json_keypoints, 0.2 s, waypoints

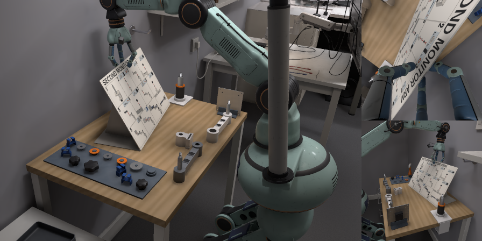R 584 -21 1037, -13 -3 -99, 97 21 -14, 28, tips 0 -24 146, 18 11 146, -19 11 146. Base. Camera -209 1096 1529, 37 -79 -48, -89 -45 5
{"arm": {"points": [600.2, -17.6, 1155.9, 560.6, -26.1, 1040.3, 607.6, -15.9, 1033.7], "thumb": [0.0, -23.6, 146.5], "index": [18.3, 11.1, 145.9], "middle": [-18.7, 11.1, 146.1]}, "base": [0.0, 0.0, 0.000]}

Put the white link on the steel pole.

{"arm": {"points": [600.1, -17.5, 1155.8, 556.2, -27.0, 1040.8, 612.0, -14.9, 1033.0], "thumb": [0.0, -26.0, 146.4], "index": [23.6, 13.4, 146.0], "middle": [-23.4, 13.2, 146.6]}}
